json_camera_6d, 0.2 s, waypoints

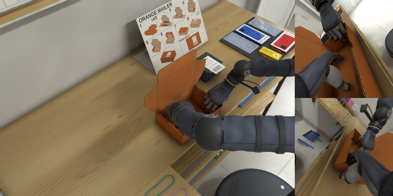R 306 47 1236, -8 57 82, -79 47 -40, 28, tips 15 28 123, 21 71 125, 4 71 125, -13 73 122, -28 69 110. L 158 99 1211, -13 55 83, -58 63 -51, 86, tips 14 5 124, 20 -97 125, 4 -95 125, -13 -97 122, -28 -96 107. Base. Camera 1855, 0 -65 -76
{"right": {"position": [0.306, 0.047, 1.236], "rotation": [0.614, 0.676, -0.408, -0.786, 0.471, -0.401], "gripper": 0.028, "thumb": [0.015, 0.028, 0.123], "index": [0.021, 0.071, 0.125], "middle": [0.004, 0.071, 0.125], "ring": [-0.013, 0.073, 0.122], "little": [-0.028, 0.069, 0.110]}, "left": {"position": [0.158, 0.099, 1.211], "rotation": [0.802, 0.551, -0.233, -0.583, 0.632, -0.511], "gripper": 0.086, "thumb": [0.014, 0.005, 0.124], "index": [0.020, -0.097, 0.125], "middle": [0.004, -0.095, 0.125], "ring": [-0.013, -0.097, 0.122], "little": [-0.028, -0.096, 0.107]}, "base": [0.000, 0.000, 0.000]}

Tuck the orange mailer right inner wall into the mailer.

{"right": {"position": [0.305, 0.048, 1.238], "rotation": [0.612, 0.673, -0.414, -0.787, 0.471, -0.398], "gripper": 0.009, "thumb": [0.016, 0.034, 0.122], "index": [0.021, 0.064, 0.124], "middle": [0.004, 0.064, 0.125], "ring": [-0.013, 0.071, 0.122], "little": [-0.028, 0.066, 0.110]}, "left": {"position": [0.157, 0.108, 1.219], "rotation": [0.800, 0.550, -0.239, -0.586, 0.636, -0.502], "gripper": 0.071, "thumb": [0.015, 0.001, 0.125], "index": [0.021, -0.096, 0.126], "middle": [0.004, -0.096, 0.125], "ring": [-0.013, -0.097, 0.122], "little": [-0.028, -0.098, 0.106]}, "base": [0.000, 0.000, 0.000]}
